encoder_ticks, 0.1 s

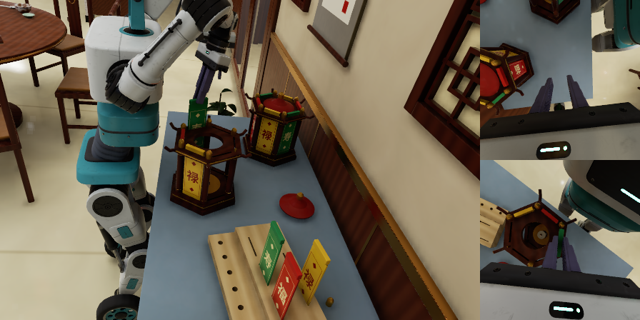R joints 147 18 -118 113 -28 81 47, 262 -81 337, -25 -11 -96, -37 93 -1, 11. L joints 142 38 -118 118 -51 80 149, 350 150 328, 0 0 -100, -99 13 0, 35. Torso joints 383. Base. Camera 98 -1100 834, 26 78 -57, 97 -22 15
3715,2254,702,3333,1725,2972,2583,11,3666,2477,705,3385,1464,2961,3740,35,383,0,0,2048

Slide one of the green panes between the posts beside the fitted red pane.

3678,2235,671,3376,1682,2891,2593,0,3666,2477,704,3387,1463,2960,3741,35,384,0,0,2048
